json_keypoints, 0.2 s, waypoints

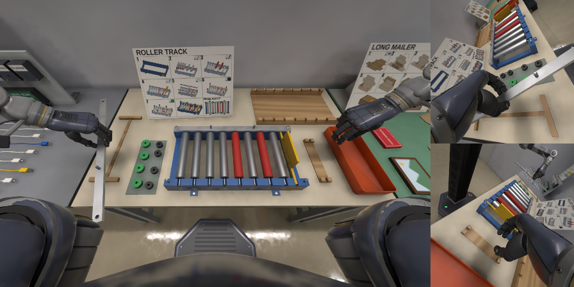R 396 -432 152, 0 0 -100, -18 98 0, 26, tips 15 26 125, 24 67 125, 6 68 125, -10 41 66, -21 40 59. L 384 387 139, 0 1 -100, -34 94 1, 18, tips 15 -30 124, 23 -64 125, 6 -63 125, -10 -41 56, -22 -41 51. Base. Head 0 56. Camera 104 0 559, 56 0 -83, 0 -100 0
{"right": {"points": [396.3, -432.4, 272.1, 400.3, -455.0, 152.1, 392.1, -409.7, 152.2], "thumb": [15.3, 26.1, 124.5], "index": [23.8, 66.8, 125.2], "middle": [6.1, 67.6, 125.3], "ring": [-9.9, 40.5, 65.8], "little": [-21.1, 39.5, 59.2]}, "left": {"points": [384.4, 385.9, 259.4, 377.7, 405.1, 139.5, 390.6, 369.0, 139.2], "thumb": [15.3, -30.2, 124.1], "index": [23.0, -63.7, 125.0], "middle": [6.4, -63.4, 125.4], "ring": [-9.7, -41.5, 56.4], "little": [-21.8, -41.4, 50.9]}, "base": [0.0, 0.0, 0.000], "head": [0.001, 0.978]}

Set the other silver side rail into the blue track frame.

{"right": {"points": [395.8, -432.0, 272.4, 399.8, -454.6, 152.4, 391.6, -409.3, 152.4], "thumb": [15.4, 26.1, 124.5], "ring": [-9.9, 40.5, 65.9], "little": [-21.4, 39.7, 57.6]}, "left": {"points": [374.6, 357.0, 259.4, 368.4, 367.6, 139.4, 380.0, 346.5, 139.3], "thumb": [18.0, -53.8, 115.3], "index": [21.5, -51.9, 121.1], "middle": [5.4, -50.8, 120.1], "ring": [-10.2, -42.5, 55.9], "little": [-21.1, -40.4, 51.8]}, "base": [-0.2, -0.6, 0.000], "head": [0.002, 0.978]}
